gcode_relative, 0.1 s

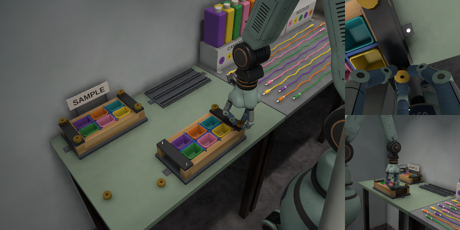R 283 -37 860, 0 0 -100, -77 -64 0, 18, tips 0 -17 145, 14 9 146, -15 9 146. Base. Camera -93 534 1496, 59 -46 -67, -65 -76 -5

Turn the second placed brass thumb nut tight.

G91 G1 X-0.2 Y0.7 Z-0.1 A-0.1 B0.3 C-10.3 S12.3
M100 (thumb) 0.0 -6.4 5.5
M100 (index) 6.4 3.8 9.9
M100 (middle) -6.5 3.8 9.0
